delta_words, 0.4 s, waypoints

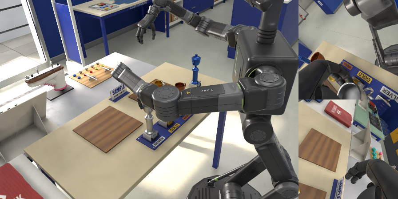R -43 550 1378, -1 100 0, -81 0 -59, 69, tips 15 5 124, 23 89 126, 7 88 126, -10 40 66, -21 39 60. L -45 709 966, 0 100 0, -92 0 -40, 51, tips 15 -13 124, 24 -79 125, 6 -80 126, -10 -42 56, -22 -42 51. Base. Camera 926, -3 58 82, 100 6 0

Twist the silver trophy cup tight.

R right 0 open 1t500499499i500500500m500500500r500500500l500500500 L left 2 up 16 ccw 43 open 15t500507500i500491500m500491500r500502506l500501504 B500500500
